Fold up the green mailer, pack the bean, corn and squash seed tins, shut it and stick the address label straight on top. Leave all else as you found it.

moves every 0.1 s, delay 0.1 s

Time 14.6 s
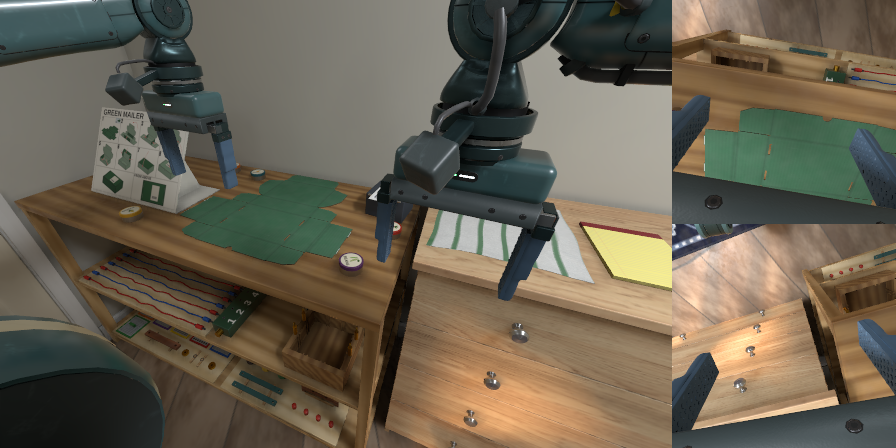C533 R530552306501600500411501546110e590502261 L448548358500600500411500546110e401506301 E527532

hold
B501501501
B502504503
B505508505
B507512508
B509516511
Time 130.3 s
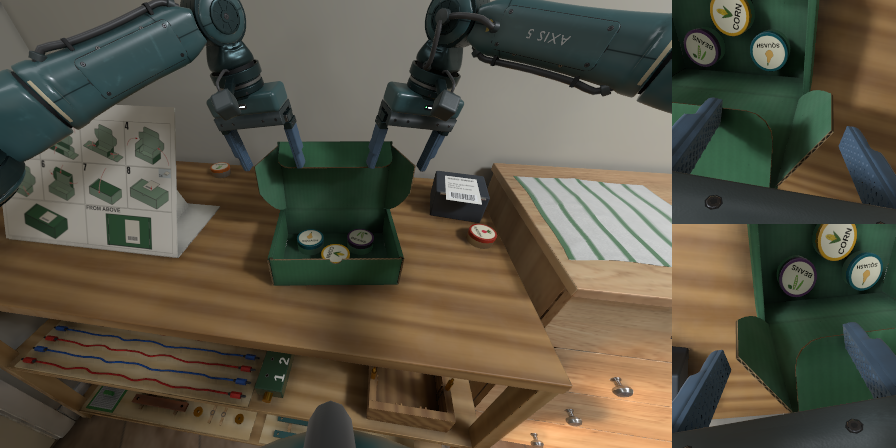C539 R529561364482598510404485476084e590516302 L476561365518598510404515524088e416529306 E499539

R487497497492496526508 L513498498493504474505e487518498
R490489496490507533500 L511491497490494467500e479522494
R490488501489516534510 L510489501489484466511e475526490
R493491507492526526500 L507491507492473473500
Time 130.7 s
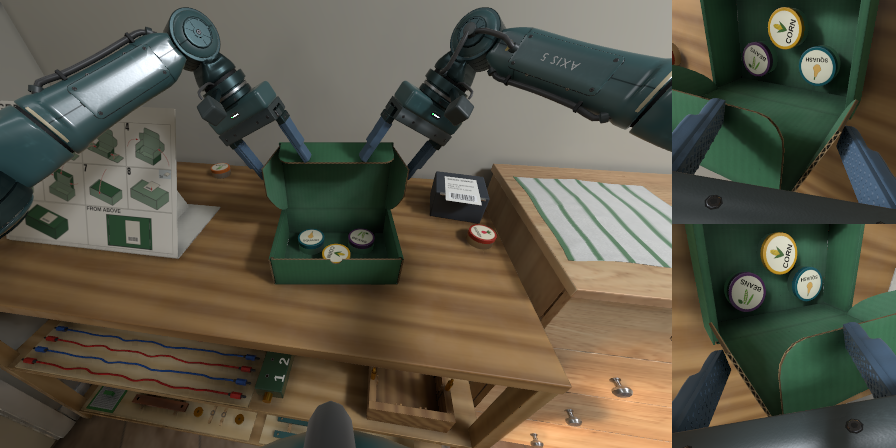C539 R524560364446584501417447482093e594526303 L481560365554584501417553519092e413537306 E499539

R496493510494534516503 L505493510494465484503
R497497510494536504500e514486487 L503497510494464496500
R499500510493533496500 L501500510494467504500
R499501506496519496500 L500501507496480504500
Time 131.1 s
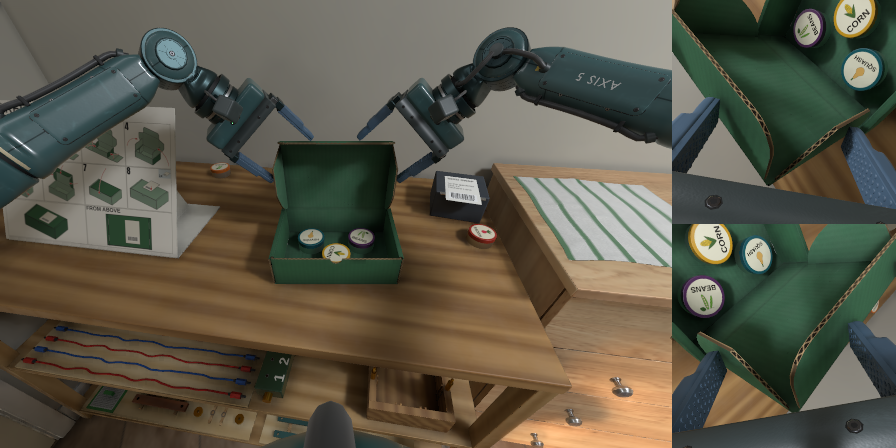C539 R523558368438575524430434525096e604527297 L483558369562575524430566475096e403542301 E499539

hold
R501501501499501500500
L500501500500500500500
R500500500500500500500
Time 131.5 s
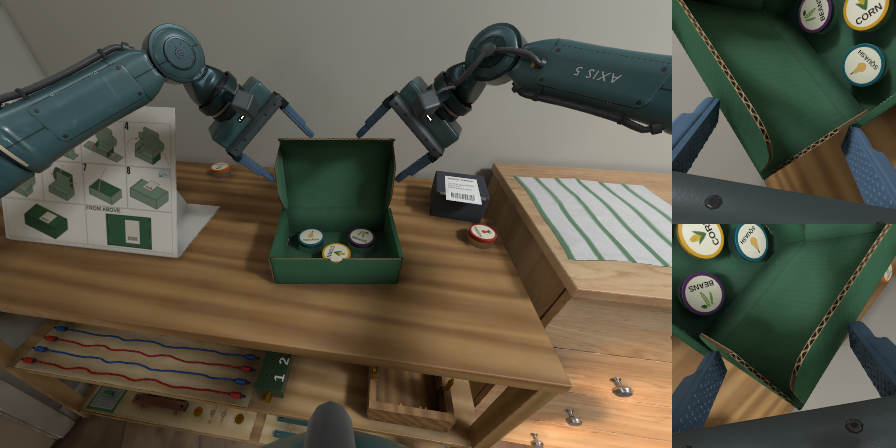C539 R523559369443577529431436535096e603523296 L483558370557577529432564465096e404539301 E499539

R500500502500503499507 L501501501500500501494
R503501512495521494500 L502501507498497504496
R505502521491536489496 L503502512496495507490
R504506517488527485500 L503504509495497508500
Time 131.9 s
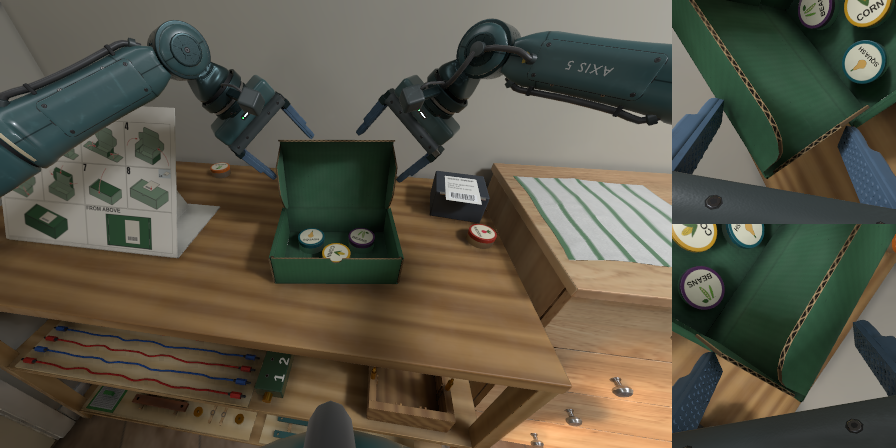C539 R524559373455582535437443552103e601520297 L483558372553579530430561462090e405538302 E499539

R501509506486508485483 L502506503495499507493
R498508497490493490500 L501506498497501504500
R496507491496485495497 L501506495500502500500
R494508485499483499500 L500506491503505496500
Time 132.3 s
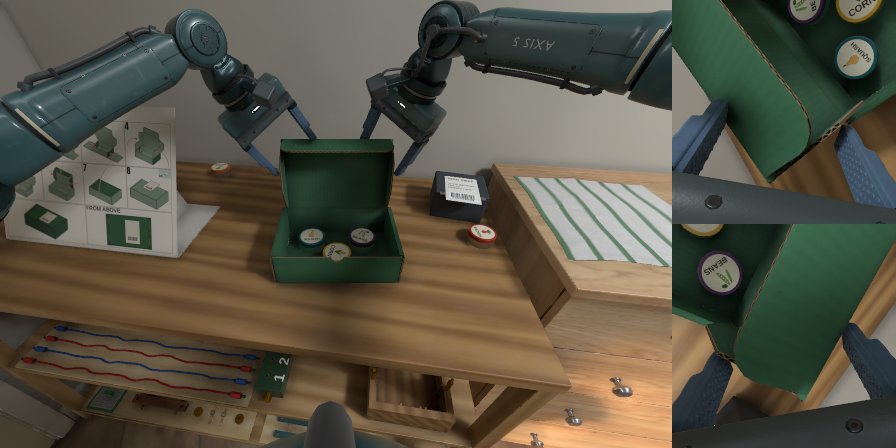C539 R525561375473593526433462564084e587514302 L484559372547584526427554459084e411535304 E499539

R494510481502485503495 L500508487504509492503
R496511481503488505500e522506492 L500509485504511490500e479517489
R498512483503490505500 L500509486505509490513
R499511486503491505500 L499506491506497488500
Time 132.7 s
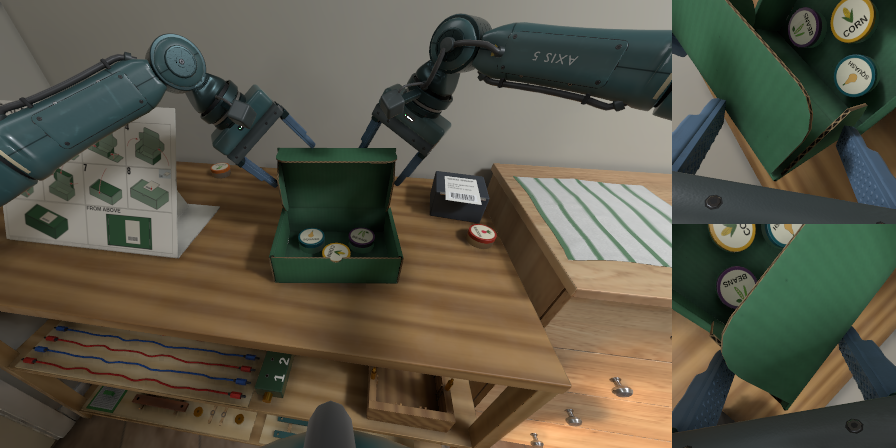C539 R523564368464590524424457549080e593517300 L484561366561575524430566473092e403541301 E499539

R499510489502493505500 L497502494506487487494
R499509489502493504500 L498506494501489496500
R499511488502491504497 L501514492496497507483
R500513488502489505500 L504520490494510513500
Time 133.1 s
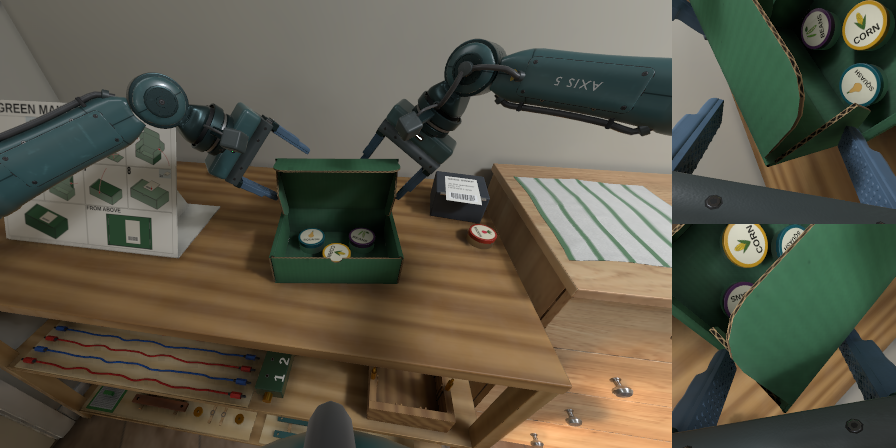C539 R523567363455586523423449539079e601521297 L483564363565568535440573468087e394546294 E499539

R501517488502487506497 L503523487494520513493
R500518488502484505500 L502523488496521509500
R499518489501483504500 L502521490498517505500
R499512494501489503500 L501512494499510502500
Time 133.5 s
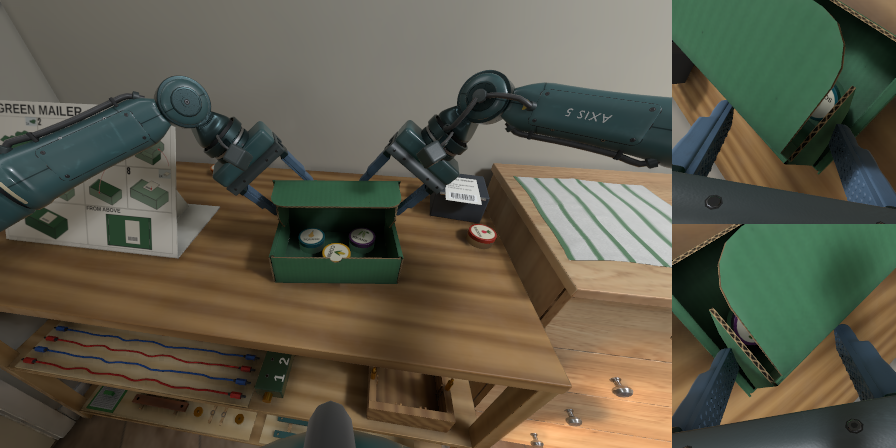C539 R523574357444582515421442521076e606528295 L484574358559580514423560481075e399546298 E499539

R500505499500496501500 L501505498
R500501500
hold
R500502500500501499512 L500502500500499501512
